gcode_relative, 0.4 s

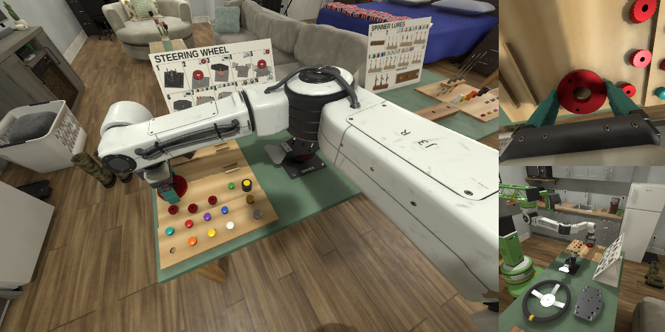R 846 279 14, 0 0 -100, -100 0 0, 85. Base. Camera 512 166 442, 58 -24 -78, -39 -92 0

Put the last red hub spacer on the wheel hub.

G91 G1 X-1.7 Y-16.6 Z39.9 A0.0 B0.0 C0.0 S75.0
